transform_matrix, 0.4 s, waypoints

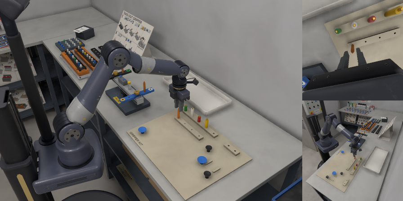R 598 90 92, 1 1 -100, 25 -97 0, 26. Camera 144 -961 972, 23 77 -59, 95 -30 -3
matrix: 0.968 0.250 0.008 0.598 0.250 -0.968 0.005 0.090 0.009 -0.003 -1.000 0.092; gripper: 0.026

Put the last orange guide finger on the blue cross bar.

matrix: 0.966 0.258 0.004 0.598 0.258 -0.966 0.004 0.090 0.005 -0.003 -1.000 0.059
